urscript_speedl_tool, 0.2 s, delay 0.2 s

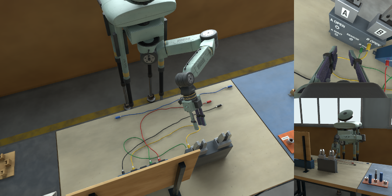R 220 961 538, 30 77 -56, -72 -20 -66, 34. Base. Camera 1099, -4 80 59, 100 4 0

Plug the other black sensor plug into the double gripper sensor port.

speedl(in_tool([0.021, -0.149, -0.027, 0.15, 0.10, -0.67]), a=5)
rq_move(183)
set_base([0.000, 0.000, 0.00])
